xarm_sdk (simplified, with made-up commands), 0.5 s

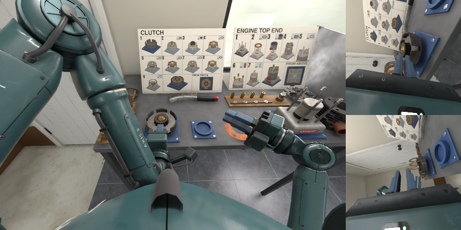R 390 -182 136, 64 77 1, 0 1 -100, 16. L 387 30 82, 96 -1 -29, -29 1 -96, 7. Base. Camera 110 -3 434, 70 -2 -72, -3 -100 0
right.set_servo_cartesian([389.9, -182.2, 136.0, -89.4, 0.5, -39.8])
right.set_gripper_position(121)
left.set_servo_cartesian([387.0, 30.0, 82.2, -106.7, 0.4, -90.4])
left.set_gripper_position(50)
base.move(0.0, 0.0, 0.0)

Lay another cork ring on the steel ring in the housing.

right.set_servo_cartesian([389.6, -181.8, 136.0, -89.4, 0.5, -39.8])
left.set_servo_cartesian([413.5, 90.1, 135.6, -136.3, 0.6, -90.4])
left.set_gripper_position(64)
base.move(-0.1, -0.1, 0.0)
